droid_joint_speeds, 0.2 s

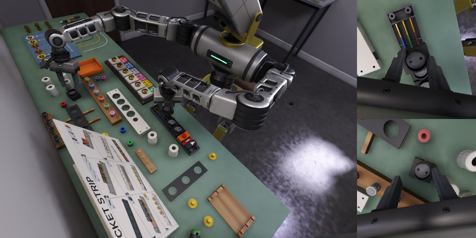R joints 97 62 -106 54 107 -76 -45, 521 -516 83, 17 12 -98, 56 -83 -1, 54. L joints 102 4 -101 100 109 -69 -42, 310 -93 91, -15 -15 -98, -72 69 1, 38. Torso joints 391. Base. Camera 720 251 696, -51 -34 -79, -64 76 9

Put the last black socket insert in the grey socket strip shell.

[-0.19, -0.09, 0.02, -0.22, 0.03, 0.13, -0.11, 0.51, -0.15, -0.06, -0.12, -0.03, -0.16, 0.11, 0.02, 0.71, 0.000, 0.000, 0.000, 0.00]
